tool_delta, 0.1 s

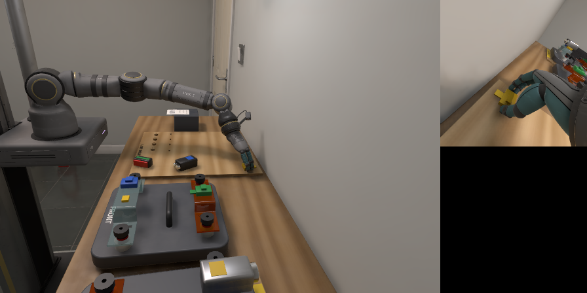R 108 398 769, 31 95 6, 20 0 -98, 35, tips 13 15 105, 20 64 105, 6 63 105. Base. Camera 424, 2 40 92, 100 -5 0

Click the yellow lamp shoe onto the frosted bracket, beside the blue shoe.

R500500501500500500482t501515496i499493499m499494499 B500500500
